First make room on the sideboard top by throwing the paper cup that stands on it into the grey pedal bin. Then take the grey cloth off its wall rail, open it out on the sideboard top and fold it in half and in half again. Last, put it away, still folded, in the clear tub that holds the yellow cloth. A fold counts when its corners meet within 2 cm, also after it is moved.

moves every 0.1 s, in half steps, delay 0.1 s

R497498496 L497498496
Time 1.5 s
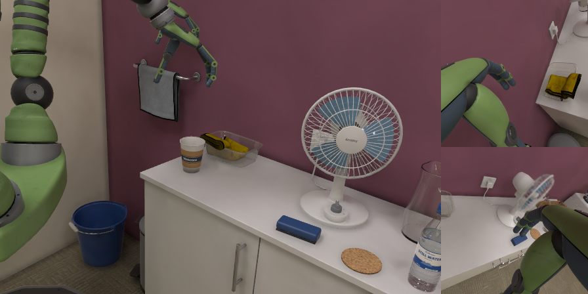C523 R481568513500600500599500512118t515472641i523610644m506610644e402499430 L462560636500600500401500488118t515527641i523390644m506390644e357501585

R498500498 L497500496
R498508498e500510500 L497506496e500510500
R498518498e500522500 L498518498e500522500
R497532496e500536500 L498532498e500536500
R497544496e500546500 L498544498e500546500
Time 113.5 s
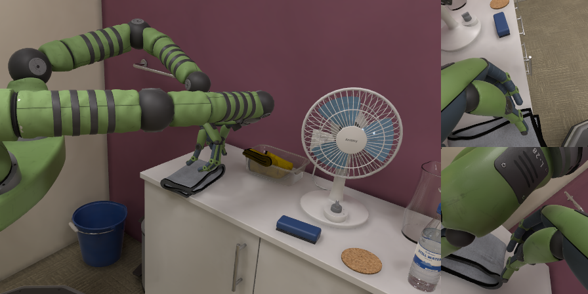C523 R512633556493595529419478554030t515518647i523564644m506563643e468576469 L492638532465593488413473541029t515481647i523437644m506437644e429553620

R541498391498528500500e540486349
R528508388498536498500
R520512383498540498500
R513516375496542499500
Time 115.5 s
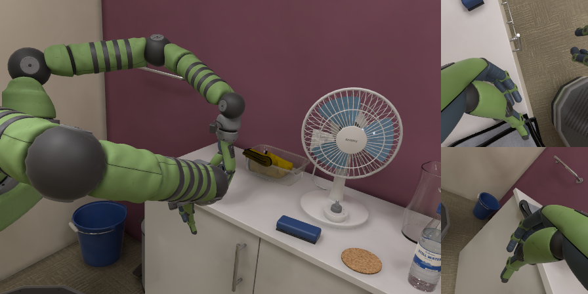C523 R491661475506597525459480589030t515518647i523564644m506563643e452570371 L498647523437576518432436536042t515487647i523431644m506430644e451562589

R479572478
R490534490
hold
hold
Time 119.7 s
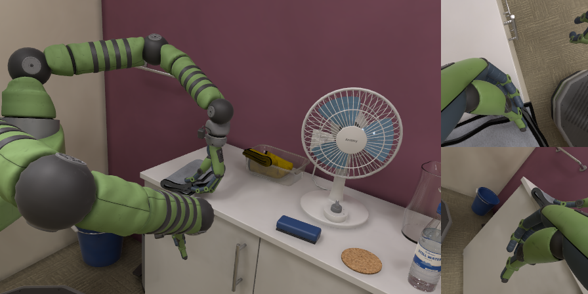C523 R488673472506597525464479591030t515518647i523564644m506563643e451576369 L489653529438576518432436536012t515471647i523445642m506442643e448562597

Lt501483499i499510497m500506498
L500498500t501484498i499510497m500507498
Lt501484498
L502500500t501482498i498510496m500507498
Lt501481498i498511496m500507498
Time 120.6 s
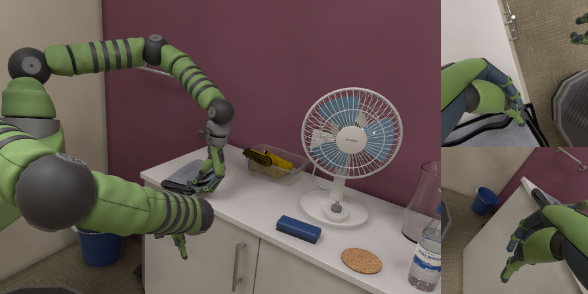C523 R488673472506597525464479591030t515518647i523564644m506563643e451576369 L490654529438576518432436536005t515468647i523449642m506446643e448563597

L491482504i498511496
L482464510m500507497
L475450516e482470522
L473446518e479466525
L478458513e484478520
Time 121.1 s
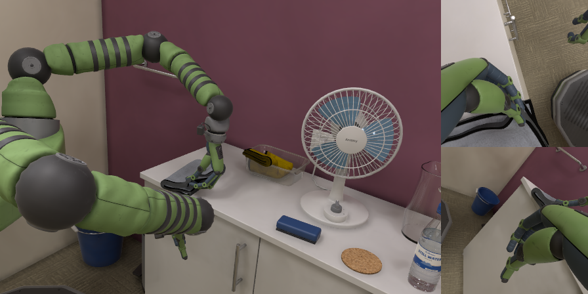C523 R488673472506597525464479591030t515518647i523564644m506563643e451576369 L488649531438576518432436536005t515468647i523450643m506446643e445558600

hold
hold
hold
hold
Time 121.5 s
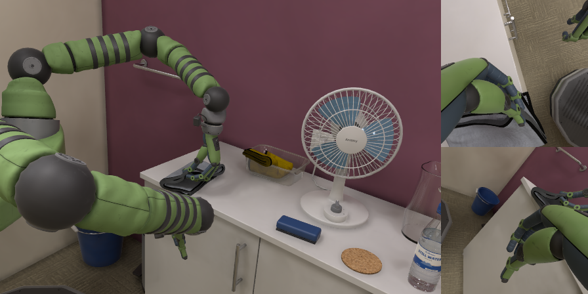C523 R488673472506597525464479591030t515518647i523564644m506563643e451576369 L486645532438576518432436536005t515468647i523450643m506446643e444556601

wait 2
L496510493
L494524483
L495534478
L498536480
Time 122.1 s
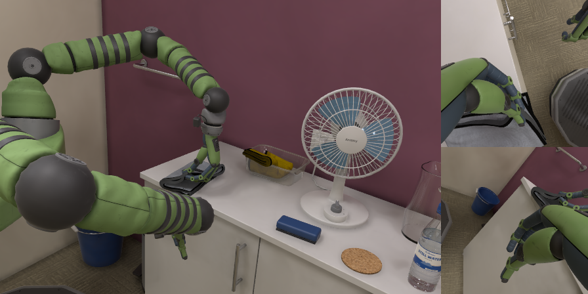C523 R488673472506597525464479591030t515518647i523564644m506563643e451576369 L486647530438576518432436536005t515468647i523450643m506446643e445558600

L501536485
L504534491
L503526495
hold
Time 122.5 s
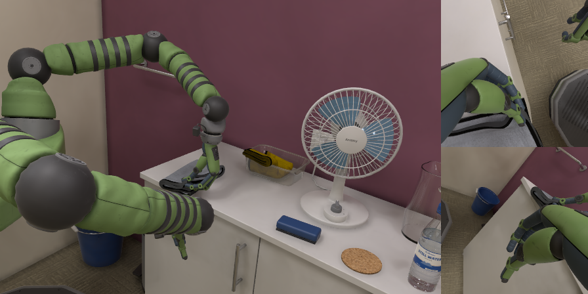C523 R488673472506597525464479591030t515518647i523564644m506563643e451576369 L486652528438576518432436536005t515468647i523450643m506446643e447561598

hold
hold
hold
L498496500t501482498i498510496
Lt501484499i498508497m500506498
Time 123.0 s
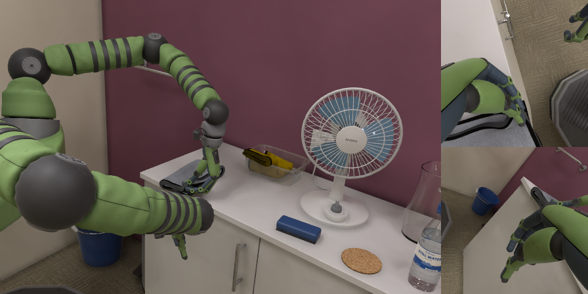C523 R488673472506597525464479591030t515518647i523564644m506563643e451576369 L486654528438576518432436536005t515468647i523450643m506446643e447561598

L498494500t501489499i498505498m500504499
L498494500t500498500i499500500m500501500
L498492500t500508500i500492501m500495500
L500492500t500505500i501496501m500498500
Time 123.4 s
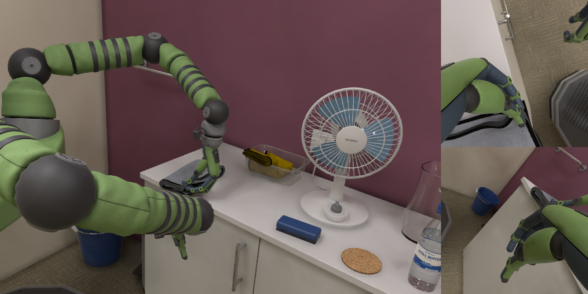C523 R488673472506597525464479591030t515518647i523564644m506563643e451576369 L486653528438576518432436536010t514471647i523446644m506445644e447561598

L505494495t501510500i500491500m500493500
L512494491t500504500i500497500m500498500e508510488
L519492486t500506500i500495500m500495500e512514481
L527484482t500503500
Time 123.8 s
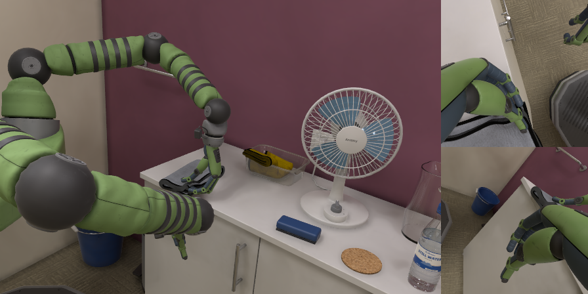C523 R488673472506597525464479591030t515518647i523564644m506563643e451576369 L488652527437576518432436536024t515479647i523439644m506440644e448562596

L533470481t500503500i500497500m500497500
L536452486
L540428506
L541406530e492466502
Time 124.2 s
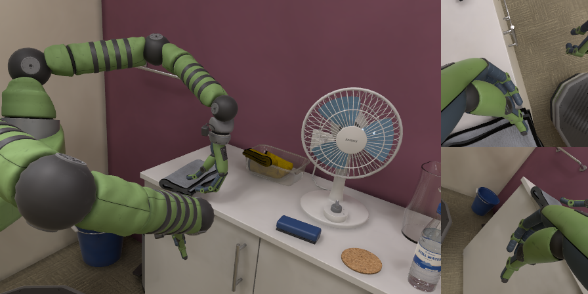C523 R488673472506597525464479591030t515518647i523564644m506563643e451576369 L494646524438576518433436536030t515481647i523437644m506437644e450560593

L546400556495502495500
L548404572488504490500
L553418587480508484500
L557430596473510479500
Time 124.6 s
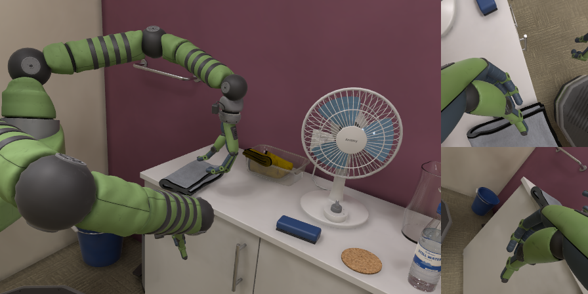C523 R488673472506597525464479591030t515518647i523564644m506563643e451576369 L502632534441579515431441541030t515481647i523437644m506437644e446554598

L561444604472512473500e453510577
L561456608471512469500
L562466610472512465500
L560474612474512463500
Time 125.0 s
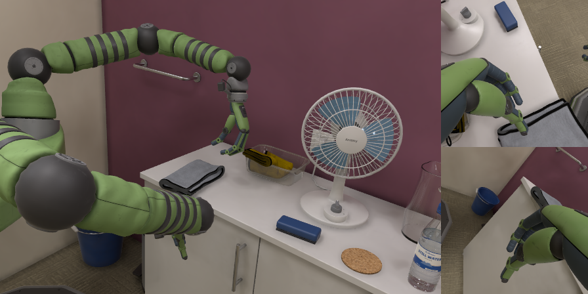C523 R488673472506597525464479591030t515518647i523564644m506563643e451576369 L512625549454589506426459553030t515481647i523437644m506437644e438556610

L561484614475510460500
L561494614479508459500e457548560
L563504614483506457500e459556556
L563514614487504456500e463562549
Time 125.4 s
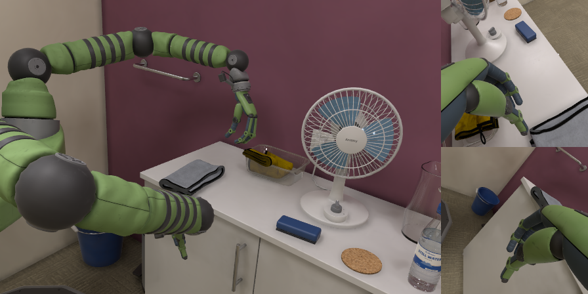C523 R488673472506597525464479591030t515518647i523564644m506563643e451576369 L523624566474597496423482561030t515481647i523437644m506437644e431562620

L563526614491502455500e466566542
L563534614493500457500e469572535
L562544610497500456500
L558544602499498457500
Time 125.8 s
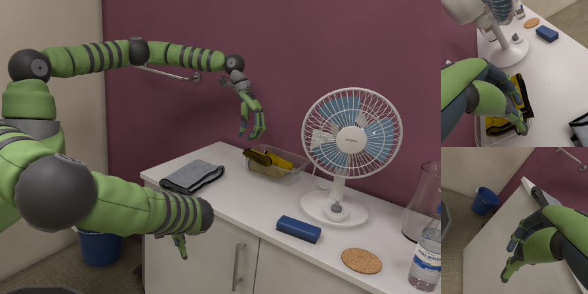C523 R488673472506597525464479591030t515518647i523564644m506563643e451576369 L535629583497600491422503562030t515481647i523437644m506437644e425572626

L540536575500498469500
L522520545500498482500
hold
hold
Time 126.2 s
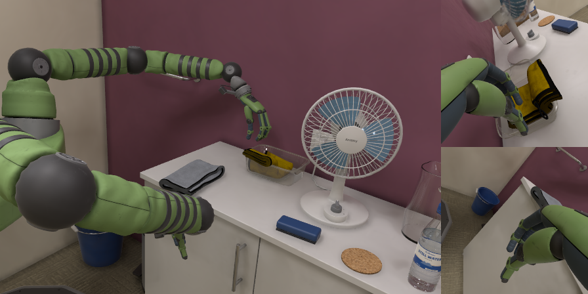C523 R488673472506597525464479591030t515518647i523564644m506563643e451576369 L541633593511599491422514561030t515481647i523437644m506437644e423579628

L500500500
hold
L498502498i500501500
L496524499t500496500i500503499m500502499
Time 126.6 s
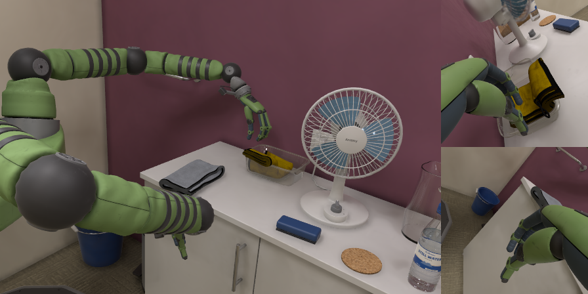C523 R488673472506597525464479591030t515518647i523564644m506563643e451576369 L541634593511599491422514561030t515481647i523437644m506437644e423579628

L494550501t500498500i500503500m500503500
L493572504t500498500i500502500m500501500e499548496
Re500508500 L491578506t500493501i499505499m500503500e500540498
L482562512t500496500i500503500m500504500e489540504
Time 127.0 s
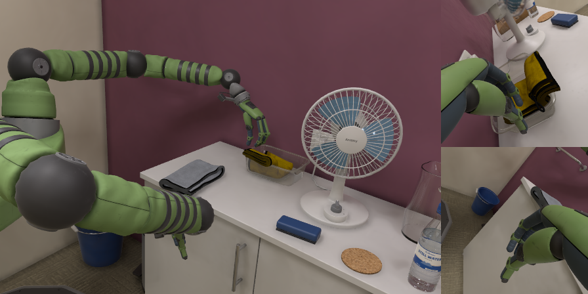C523 R488673472506597524464479591030t515518647i523564644m506563643e451576369 L540643593511599491422514561023t515478647i523441643m506439644e422584628

L472540520t500496500i500502499m500502499e477524515
L461516529t500501499i501500500m500501500e464516524
L452506537t500500499i500501500e457508529
L442500545t500493500i499504499m500503500e446502536
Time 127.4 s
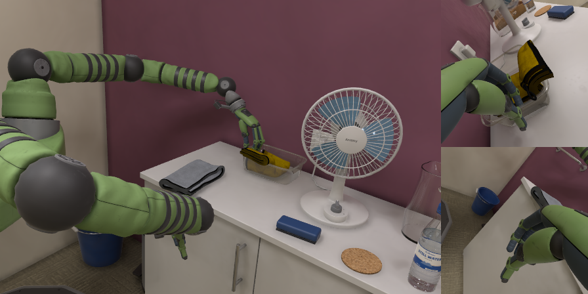C523 R488673472506597524464479591030t515518647i523564644m506563643e451576369 L536648597511599491422514561018t515475646i523442643m506442643e417587632

L431498551t501485500i498509497m500506498e435502540
L424498557
L421498560i499509498m500505499
L419498562t500493499i500507498
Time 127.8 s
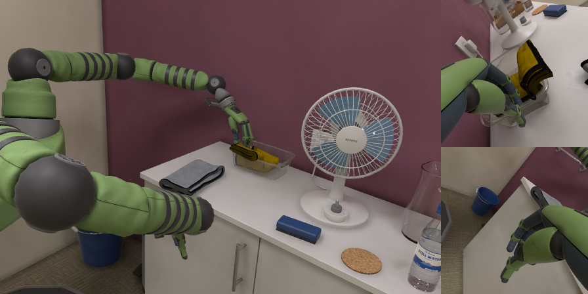C523 R488673472506597525464479591030t515518647i523564644m506563643e451576369 L525648605512599491422515561010t515469647i522444643m506444643e407587638

L419498562t500495499i500506498m500504499
L419498562t500497500i500504499m500502499
L419498560t500498500i499503499e424504528
L419498562t500499500i499502500m500501500e426504526
